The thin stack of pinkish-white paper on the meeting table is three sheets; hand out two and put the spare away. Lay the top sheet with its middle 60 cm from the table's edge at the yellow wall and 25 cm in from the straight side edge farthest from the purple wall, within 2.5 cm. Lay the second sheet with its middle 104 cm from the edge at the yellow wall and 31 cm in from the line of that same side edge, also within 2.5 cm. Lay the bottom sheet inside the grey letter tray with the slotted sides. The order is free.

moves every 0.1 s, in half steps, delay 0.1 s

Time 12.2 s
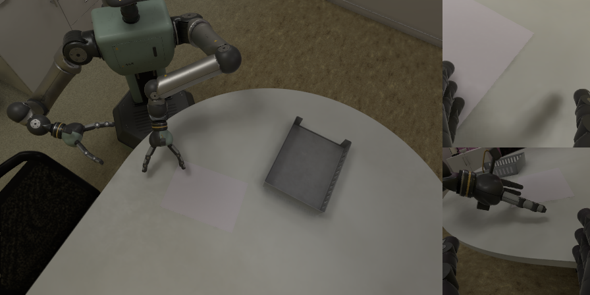C565 R404764373596523484479520404126t500425645i523574647m500574647r477574647e312800429 L459781358510561422402493482126t500576645i523426647m500426647r477432648e516707436

hold
L501498501r500497499
hold
hold
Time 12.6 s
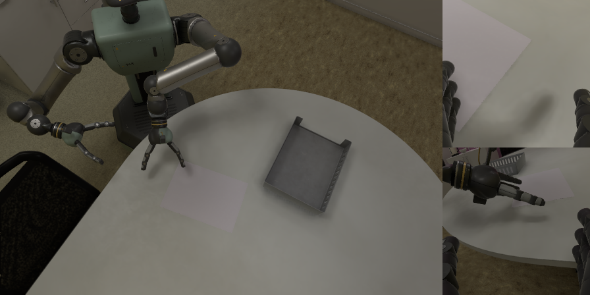C565 R404764373596523484479520404126t500425645i523574647m500574647r477574647e312800429 L460779358510561422402493482126t500576645i523426647m500426647r477426647e516706437

hold
R500496503 L501496501
R501490501e500492500 L501490501e499492499
R503482503e500484500 L501482501e499482499
R501474504e501476501 L500474503e497476497
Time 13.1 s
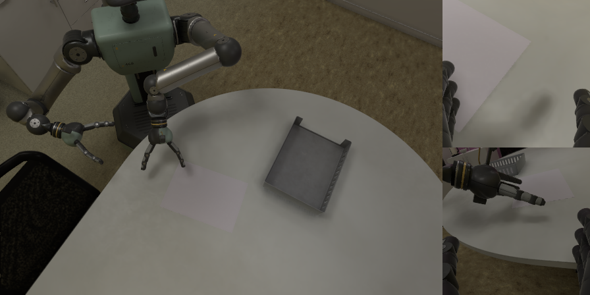C565 R404762373596523484479520404126t500425645i523574647m500574647r477574647e312799429 L459777358510561422402493482126t500576645i523426647m500426647r477426647e516705437

R500468503e500468500 L501468504e500470497
R501458501e500460500 L503460503e499464499
R501452501e500456497 L501452501e500460500
R500446503e499452493 L501444501e499456501
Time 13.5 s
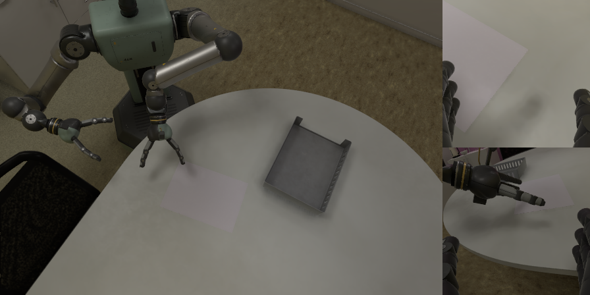C565 R404753373596523484479520404126t500425645i523574647m500574647r477574647e312789429 L460768358510561421402493482126t500576645i523426647m500426647r477426647e516695437

R500448503e501456493 L500448503e499458501
R503456503e503460497 L500456503e499462499
R503460503e500460500 L501460501e500462497
R500460503e500460500 L501460501e499462499
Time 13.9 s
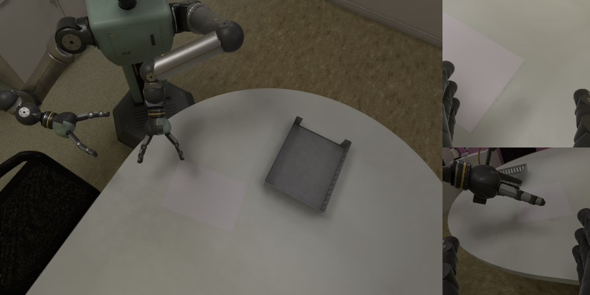C565 R404744373596523484479519404126t500425645i523574647m500574647r477574647e312782428 L459759358510561422402493482126t500576645i523426647m500426647r477426647e516688437

R500460503e499460501 L501460504e499462499
R503458503e501462499 L501460504e499464499
R503458503e500460500 L501460501e500464497
R500456503e503460497 L501456501e499462499
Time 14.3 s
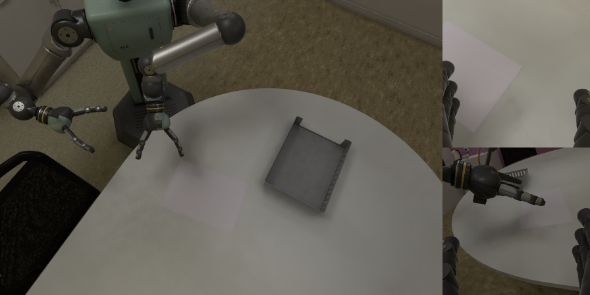C565 R404735373596523484479519404126t500425645i523574647m500574647r477574647e312773428 L459750358510561421402493482126t500576645i523426647m500426647r477426647e516679437

R500458503e500458500 L500458503e499462499
R501460501e499460501 L500460503e497462497
R503460503e501460499 L501458504e499462499
R501458504e500460500 L503458503e500462497
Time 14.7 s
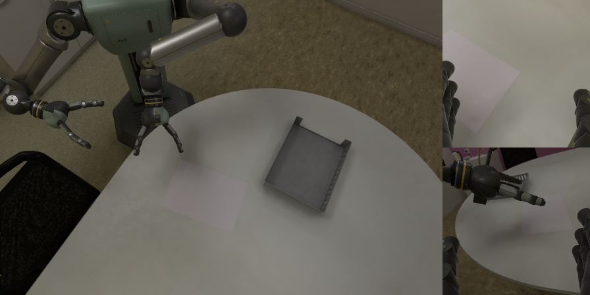C565 R404726373596523484479520404126t500425645i523574647m500574647r477574647e312764428 L459741358510561422402493482126t500576645i523426647m500426647r477426647e516670437

R501456504e499458501 L503456503e500462497
R500454503e501458499 L501456501e499460499
R501458501e500458500 L500458503e497462497
R501456501e503458497 L500456503e499460499
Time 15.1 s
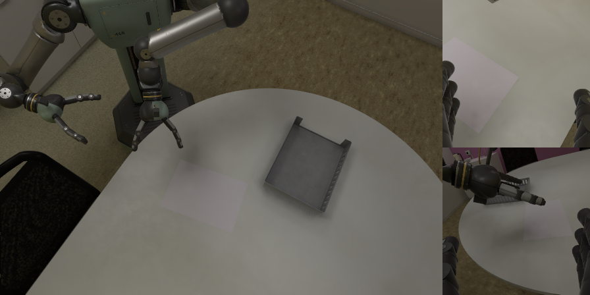C565 R404717373596523484479519404126t500425645i523574647m500574647r477574647e312755428 L460732357510561422402493482126t500576645i523426647m500426647r477426647e516661437

R501456504e501458499 L501456504e499460499
R501458504e499458501 L503458503e499462499
R501458504e499458499 L503456503e499462499
R501460501e500460500 L501460501e499464499
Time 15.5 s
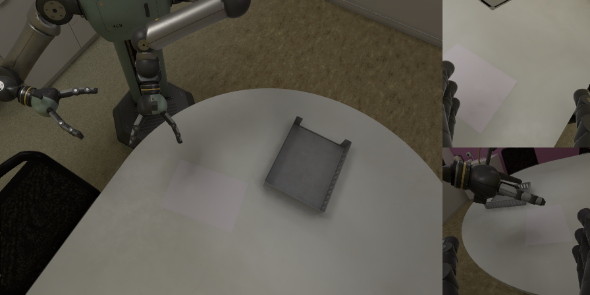C565 R404708373596523484479520404126t500425645i523574647m500574647r477574647e312745429 L460722358510561422402493482126t500576645i523426647m500426647r477426647e516651437

R501456501e500458497 L500458503e499462499
R500458503e501458499 L500458503e497462497
R501456504e500458500 L501456504e499460499
R501460504e500460500 L501460504e500462497
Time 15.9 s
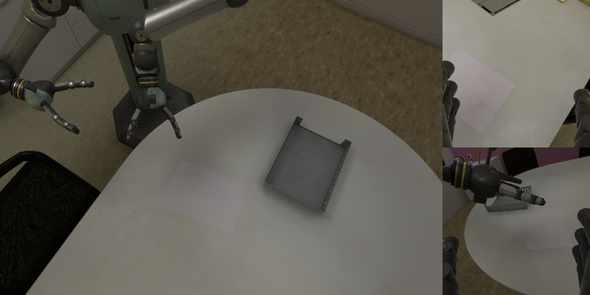C565 R404699373596523484479520404126t500425645i523574647m500574647r477574647e312736428 L459713357510561422402493482126t500576645i523426647m500426647r477426647e516642437

R503466503e500464503 L503466503e499468496
R501474501e501470504 L501474501e499472493
R501482501e503482503 L501484501e497484494
L501492504
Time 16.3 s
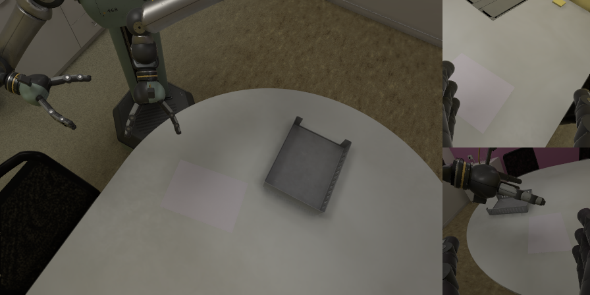C565 R404692373596523484479519404126t500425645i523574647m500574647r477574647e312728429 L459707358510561422402493482126t500576645i523426647m500426647r477426647e516634437

R501496504
hold
hold
L501496501
Lt500504498i500501499m500501499r500501499
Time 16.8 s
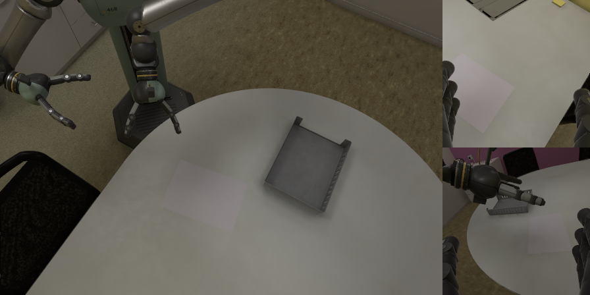C565 R404692373596523484479520404126t500425645i523574647m500574647r477574647e312728430 L459707358510561422402493482126t500576645i523426647m500426647r477426647e516633437

Lt500505498i500504501m500504501r500504501
Li500514504m500514504r500514504
Li500514504m500514504r500514504
Lt500501499i500514503m500514503r500514503
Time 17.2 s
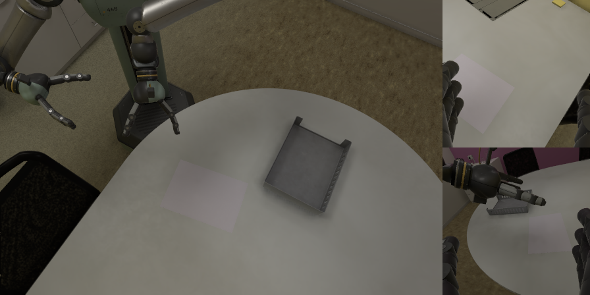C565 R404692373596523484479520404126t500425645i523574647m500574647r477574647e312728430 L460706357510561422402493482126t500580643i523433649m500433649r477433649e516633437

Li500513502m500513502r500513502
Li500511501m500511501r500511501
Li500509501m500509501r500509501
Li500507500m500507500r500507500
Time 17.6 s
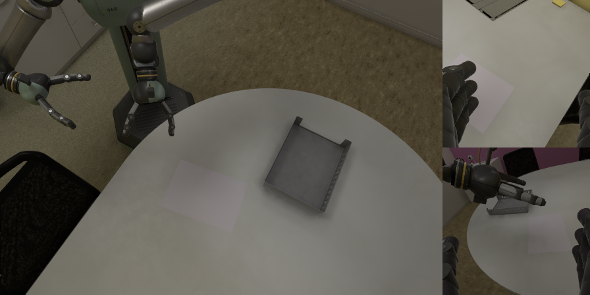C565 R404692373596523484479520404126t500425645i523574647m500574647r477574647e312728429 L459706357510561422402493482114t500581642i523449651m500449651r477449651e516633437

Li500506500m500506500r500506500
Li500505499m500505499r500505499
Li500504499m500504499r500504499
Lt500501500i500504499m500504499r500504499
Li500504499m500504499r500504499
Li500504499m500504499r500504499
Lt500501500i500504499m500504499r500504499
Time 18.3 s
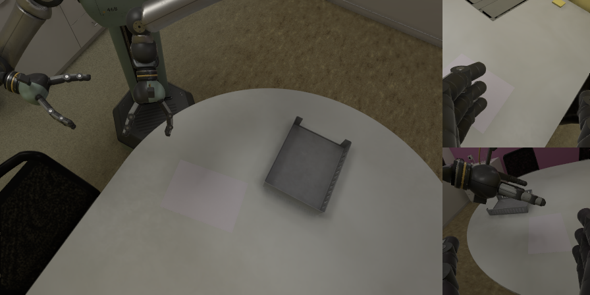C565 R404692373596523484479520404126t500425645i523574647m500574647r477574647e312728429 L459706357510561422402493482104t500582642i523460650m500460650r477460650e516633437

L503498503i500504499m500504499r500504499
Li500504498m500504498r500504498
Li500504498m500504498r500504498
L501498504i500504498m500504498r500504498
hold
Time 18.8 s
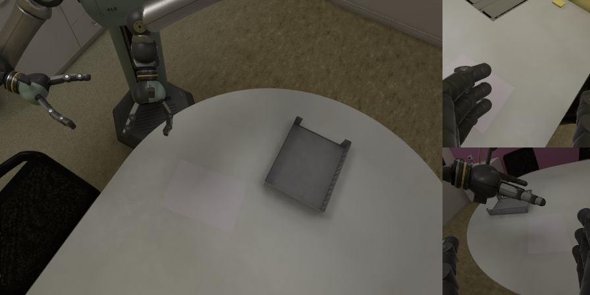C565 R404692373596523484479520404126t500425645i523574647m500574647r477574647e312728429 L460706357510561422402493482100t500583642i523465647m500465647r477465647e516633437

R508506497496500501500e494496503 L508506508501502504500
R523530483490502504500e487492510 L528528523504506513500
R538554470484506507500e496502510 L547550538506510520500
R548566463480508509500 L558564547507512527500
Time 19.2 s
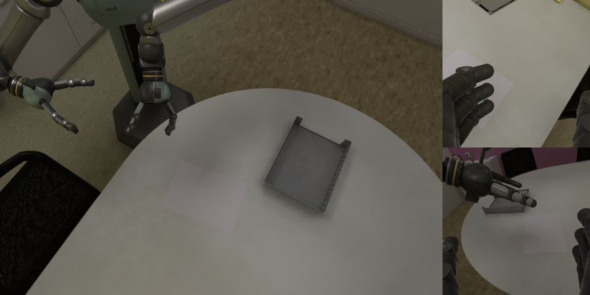C565 R408698369595525481477512403126t500425645i523574647m500574647r477574647e311727431 L464713362502564423402485486098t500583642i523467647m500467647r477467647e528639441

R551570458480510509500 L559566551506514531500
R551570458482512507500 L557566554507514533500
R551570460484514507500e552548501 L552566558507512533500
R555570462487516507500e562550503 L548566562507510533500
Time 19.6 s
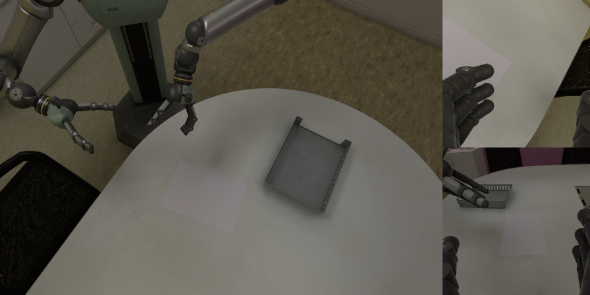C565 R418713360592527471470499405126t500425645i523574647m500574647r477574647e315732431 L475726372482566427406466492098t500583642i523467647m500467647r477467647e549653456

R558568462492518506500 L547564564506508534500
R559568463497520506500 L543562568504506535500
R564568465504522504500 L537560576504504535500
R566564465508526503500 L530554581503500537500
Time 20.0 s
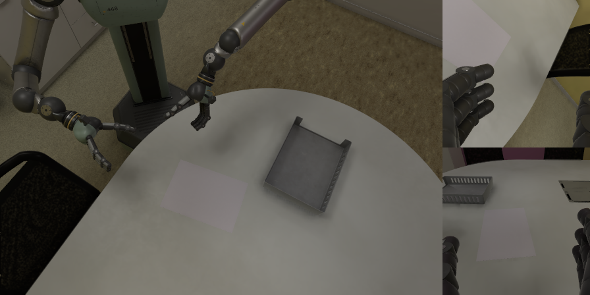C565 R431728350586530458458494409126t500425645i523574647m500574647r477574647e328742432 L484741386462562431418443495098t500583642i523467647m500467647r477467647e564671482

R568562466513528504500 L524552583500496537500
R569560470516528507500 L516544586497494537500
R569558473518528507500 L507538589496490535500
R566558476520528508500 L503532588494486534500
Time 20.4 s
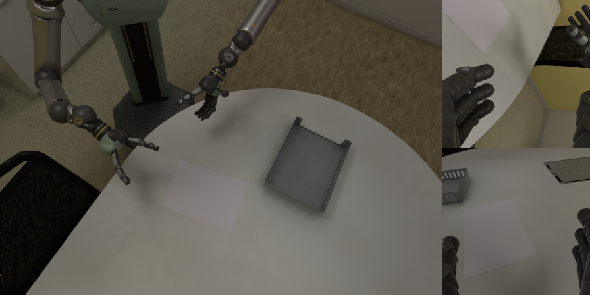C565 R447742343575538446441500419126t500425645i523574647m500574647r477574647e344749433 L489751405449549430437423492098t500583642i523467647m500467647r477467647e567680507

R566560476523528511500 L497530588494484534500
R569560476520526514500 L492528588493484533500
R568564477517524517500e571490469 L490526586493482530500
R566568479516524521500e564480462 L490522583492478528500
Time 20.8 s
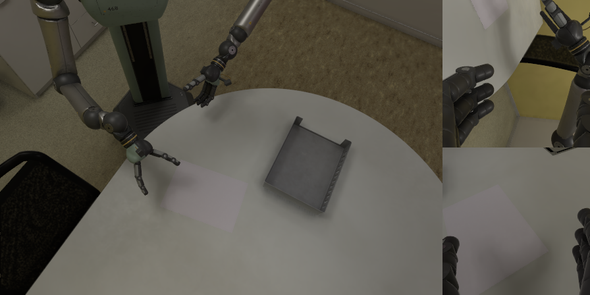C565 R462757337560554440427506432126t500425645i523574647m500574647r477574647e362751430 L489758424448533421459409489098t500583642i523467647m500467647r477467647e565683521

R564568479511522523500e564470456 L490522578493474527500e497538492
R562570480507518524500e565464452 L490524575494474525500e493556487
R554566483504514524500e566460456 L492526576493472524500e487574487
R542554486500510520500 L496528572494470523500e479586493
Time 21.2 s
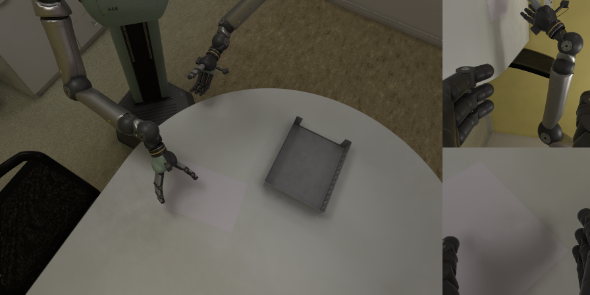C565 R476773333540568438417497444126t500425645i523574647m500574647r477574647e376746421 L487763441458520411480403488098t500583642i523467647m500467647r477467647e564690521

R530536490499508516500 L499532566497468520500e470590504
R513516496 L503534559499466516500e462590518
L509536551499466513500e456582527
L511534540501470510500e458562537
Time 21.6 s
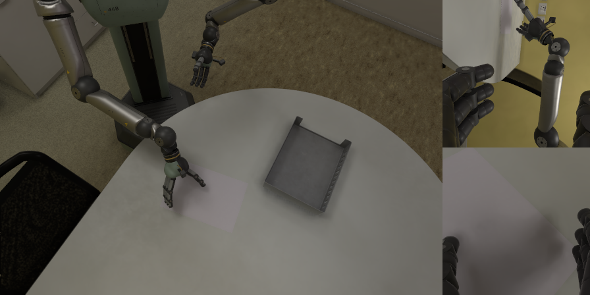C565 R482780331531571436416489447126t500425645i523574647m500574647r477574647e386740416 L489770455478514403496401487098t500583642i523467647m500467647r477467647e558709523

L513532530503472506500e459542552
L517538525504472504500e455532568
L524546527506468503500e446530576
L531552525507466501500e438532574
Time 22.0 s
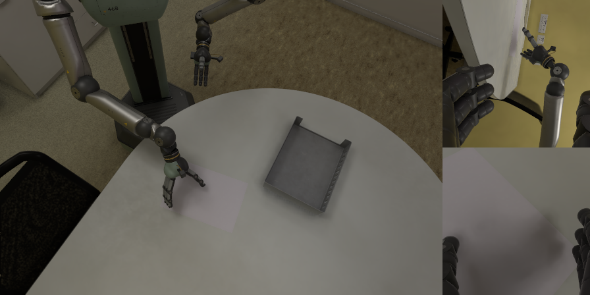C565 R482780331531571436416489447126t500425645i523574647m500574647r477574647e386740416 L493778461499515401504401485098t500583642i523467647m500467647r477467647e549720534

L537554523507464499500e434532567
L538556516507462499500e431534555
L538556507508462497500e429538540
L537548494507470496500e441532526
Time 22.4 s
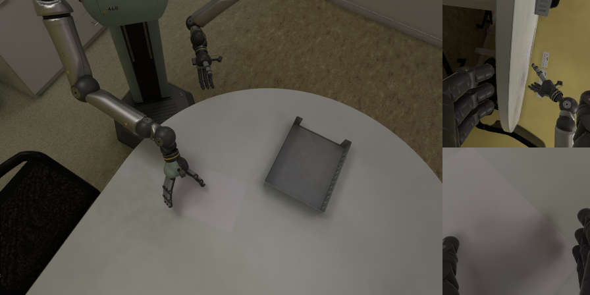C565 R482780331531571436416489447126t500425645i523574647m500574647r477574647e386740416 L503792465529520406508402481098t500583642i523467647m500467647r477467647e531729550

L533540476503484497500e459520518
L523526472501494499500e479510510
L510510484e493504504
hold
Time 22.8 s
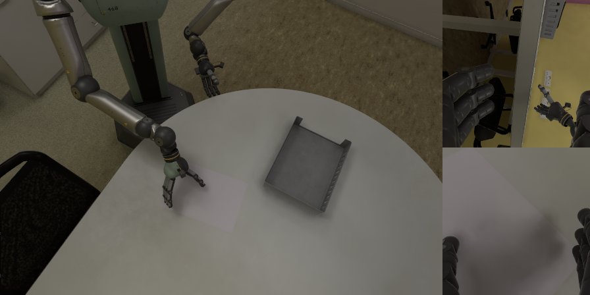C565 R482780331531571436416489447126t500425645i523574647m500574647r477574647e386740416 L509799461537521409508402481098t500583642i523467647m500467647r477467647e525732553

hold
hold
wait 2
R496498501 L494498500
hold
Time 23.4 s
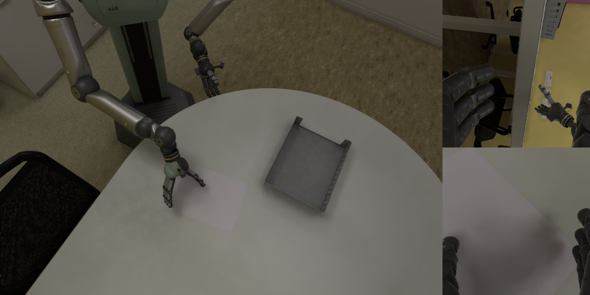C565 R482780331531571436416489447126t500425645i523574647m500574647r477574647e386740416 L508798461536521409508402480098t500583642i523467647m500467647r477467647e525732553

hold
R497498500 L497500500
hold
R497500500
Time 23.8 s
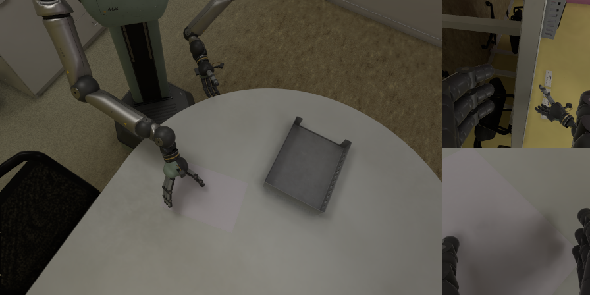C565 R481780331531571436416489447126t500425645i523574647m500574647r477574647e386740416 L508799461536521409508402480098t500583642i523467647m500467647r477467647e524732553

R499514501
R497532503
R499532504
R499524501
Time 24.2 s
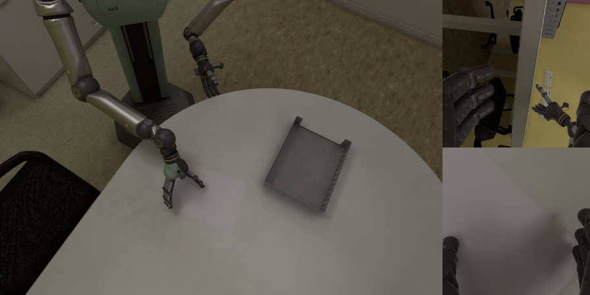C565 R481786331531571436416489447126t500425645i523574647m500574647r477574647e387741417 L508799461536521409508402480098t500583642i523467647m500467647r477467647e524732553

R499518501
R499518501
R497512503
R497512503
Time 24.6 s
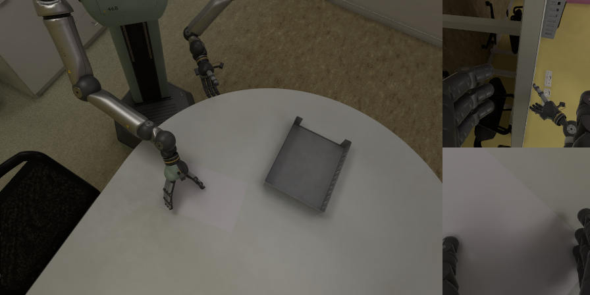C565 R482788331532570436416490447126t500425645i523574647m500574647r477574647e387741417 L508799461536521409508402480098t500583642i523467647m500467647r477467647e524732553

hold
hold
R501508518500498503500
R504506538500494503500
R510504561500490503500e480514514 Lt500501499
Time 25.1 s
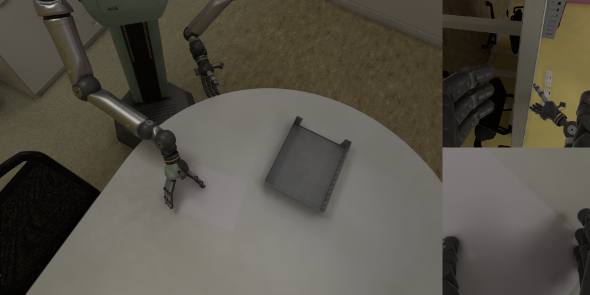C565 R482788333532570437416490446126t500425645i523574647m500574647r477575646e387741418 L508799461536521409508402480098t500583642i523467647m500467647r477467647e524732553

R513502575500488503500e477516517
R514502582500488503500t500498500e479518518
R518502586500486503500r500499501e480520520
R520502585500486500500t500499499e483516520 Lt500501500
